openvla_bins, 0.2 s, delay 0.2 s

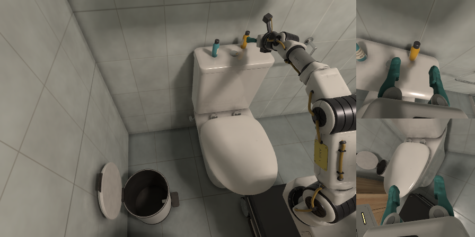R 652 21 842, -74 10 66, 58 -41 71, 72. L 350 -353 806, -13 -46 88, 99 -13 8, 60. Camera 1357, 0 -57 -82

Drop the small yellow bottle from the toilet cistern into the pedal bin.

128 128 128 128 128 128 255 126 125 138 136 127 128 211
